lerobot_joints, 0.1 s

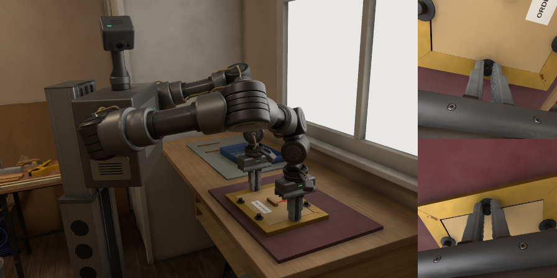R joints 105 17 -120 86 -65 15 44, 580 -174 43, 1 0 -100, -91 -42 0, 12. L joints 103 4 -111 100 -69 9 120, 480 40 44, 1 0 -100, -91 -42 0, 12. Torso joints 669. Base. Camera 394 -1080 556, -6 96 -28, 100 5 -5
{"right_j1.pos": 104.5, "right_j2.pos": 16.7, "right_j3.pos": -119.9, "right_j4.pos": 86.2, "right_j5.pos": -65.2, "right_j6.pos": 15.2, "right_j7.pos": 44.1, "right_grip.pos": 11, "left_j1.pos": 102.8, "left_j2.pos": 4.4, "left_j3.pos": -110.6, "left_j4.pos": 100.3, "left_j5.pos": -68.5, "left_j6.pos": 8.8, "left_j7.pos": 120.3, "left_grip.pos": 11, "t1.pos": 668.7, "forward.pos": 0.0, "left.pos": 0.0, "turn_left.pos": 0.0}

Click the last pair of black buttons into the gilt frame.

{"right_j1.pos": 103.7, "right_j2.pos": 16.5, "right_j3.pos": -120.1, "right_j4.pos": 85.5, "right_j5.pos": -64.8, "right_j6.pos": 14.9, "right_j7.pos": 43.7, "right_grip.pos": 25, "left_j1.pos": 102.2, "left_j2.pos": 3.8, "left_j3.pos": -111.1, "left_j4.pos": 99.2, "left_j5.pos": -68.6, "left_j6.pos": 8.8, "left_j7.pos": 119.7, "left_grip.pos": 20, "t1.pos": 668.6, "forward.pos": 0.0, "left.pos": 0.0, "turn_left.pos": 0.0}
